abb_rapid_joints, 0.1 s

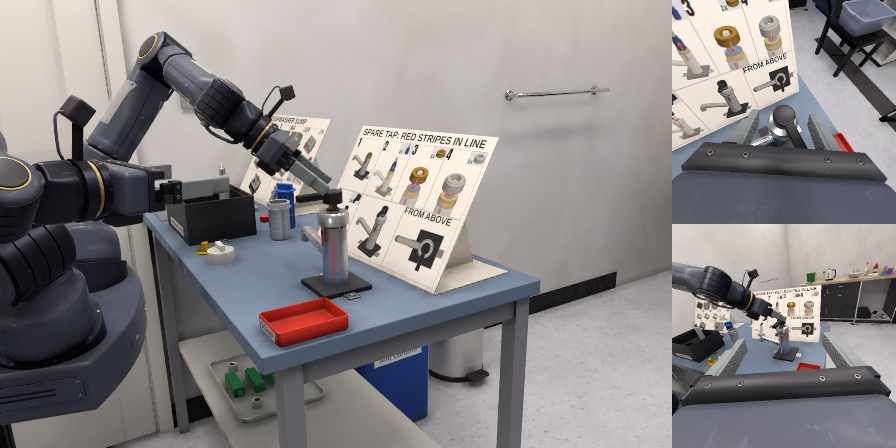R joints 41 -20 -22 135 67 85 50, 299 -282 260, 80 60 -7, 60 -80 -5, 110. L joints -11 37 45 101 90 -53 80, 520 -72 198, 73 -21 -65, -27 -96 0, 70. Torso joints 461. Base. Camera 320 -995 377, 23 94 -26, 97 -24 -4
T_ROB_R: MoveAbsJ [41.2,-20.1,-21.8,135.1,66.7,85.3,50.5], vmax, fine, tool0;
T_ROB_R: g_MoveTo 110.0;
T_ROB_L: MoveAbsJ [-10.7,36.7,44.5,101.1,90.0,-53.3,80.0], vmax, fine, tool0;
T_ROB_L: g_MoveTo 70.0;
Set_torso [461.1];
Set_base [0.0,0.0,0.0];

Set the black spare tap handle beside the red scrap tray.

T_ROB_L: MoveAbsJ [-10.9,39.2,43.0,99.7,87.6,-52.2,80.7], vmax, fine, tool0;
Set_base [0.0,0.1,0.0];
